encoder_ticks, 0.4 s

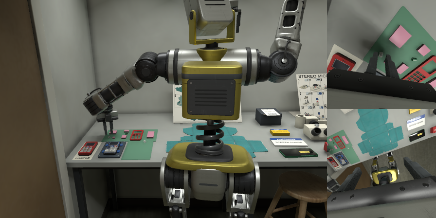R joints 152 16 -111 83 -32 100 -119, 338 -47 554, 0 0 -100, 0 -100 0, 110. L joints 12 56 -9 70 57 -84 20, 380 543 33, 0 0 -100, 53 -85 0, 20. Torso joints 471. Base. Camera -869 4 589, 94 17 -31, 17 -98 -3
3782,2232,790,2994,1685,3182,691,110,2188,2688,1948,2843,2697,1092,2275,20,471,0,0,2048

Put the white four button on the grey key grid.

3782,2233,790,2994,1685,3182,691,110,2188,2673,1948,2827,2685,1104,2309,13,471,0,0,2048
